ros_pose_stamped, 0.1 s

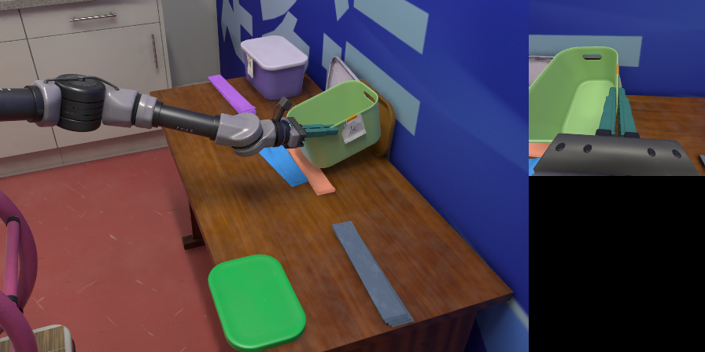R 1194 9 897, 98 6 -18, 5 -100 -9, 4. Camera 641 -1065 1626, 26 76 -59, 94 -33 -1
pose: {position: {x: 1.1944, y: 0.0088, z: 0.8973}, orientation: {x: -0.768, y: 0.010, z: -0.638, w: 0.048}}
gripper: {position: 0.0037}

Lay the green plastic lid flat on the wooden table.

pose: {position: {x: 1.2109, y: 0.0061, z: 0.8975}, orientation: {x: -0.762, y: 0.013, z: -0.645, w: 0.049}}
gripper: {position: 0.0000}
